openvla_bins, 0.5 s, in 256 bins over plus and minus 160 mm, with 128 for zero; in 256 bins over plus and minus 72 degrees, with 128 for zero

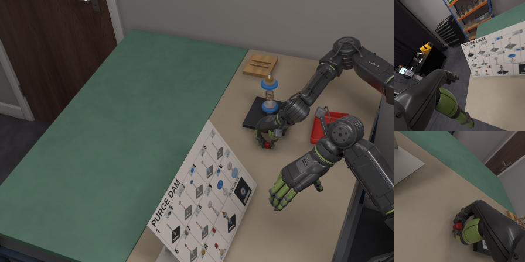R 247 47 1971, 11 71 70, -84 -32 45, 11, tips 15 32 124, 24 57 125, 6 58 125, -10 40 65, -22 39 59. L 244 152 1369, 11 70 70, 97 -22 8, 96, tips 15 12 123, 21 -106 124, 4 -106 125, -13 -107 122, -28 -104 102. Base. Camera 1459, -10 -70 -70

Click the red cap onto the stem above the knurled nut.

127 108 111 128 128 128 0 129 129 128 127 126 127 128 126 127 128 128 125 128 128 126 128 128 128 128 128 128 255 128 128 128 128 128 128 128 128 128 128 128 128 128 128 128 128 128 128
